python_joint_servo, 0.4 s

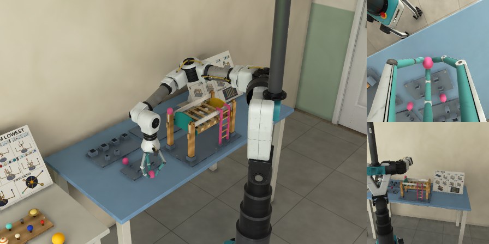R joints 86 27 -105 91 -96 72 -120, 496 -28 52, 1 0 -100, 99 10 1, 23, tips 0 -18 198, 15 9 199, -16 10 199. Torso joints 376. Base. Camera -35 1464 1296, 21 -83 -52, -97 -25 0
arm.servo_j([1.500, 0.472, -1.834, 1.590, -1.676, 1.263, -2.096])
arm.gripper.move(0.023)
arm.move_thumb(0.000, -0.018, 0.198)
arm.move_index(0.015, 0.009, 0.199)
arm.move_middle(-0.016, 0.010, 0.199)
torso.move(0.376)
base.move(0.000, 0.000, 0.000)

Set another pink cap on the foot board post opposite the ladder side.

arm.servo_j([1.688, 0.783, -1.807, 1.861, -1.570, 1.398, -2.000])
arm.gripper.move(0.008)
arm.move_thumb(0.000, -0.001, 0.192)
arm.move_index(-0.010, -0.005, 0.188)
arm.move_middle(0.009, -0.005, 0.188)
torso.move(0.375)
